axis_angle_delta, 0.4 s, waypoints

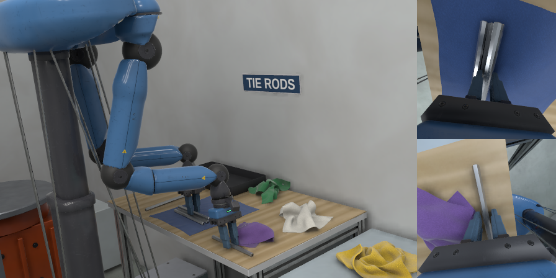R 265 -309 876, 0 -18 -98, -100 3 0, 23. L 344 2 887, 0 0 -100, 100 -1 0, 20. Base. Camera -632 -1452 1544, 58 78 -22, 79 -61 -9

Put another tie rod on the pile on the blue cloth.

right position: 0.0 0.0 -0.2; rotation: 0.01 0.96 -0.28 0.1; gripper: 0.0
left position: 0.0 0.0 0.0; rotation: 0.73 0.66 -0.19 0.1
base: 0.0 0.0 0.0
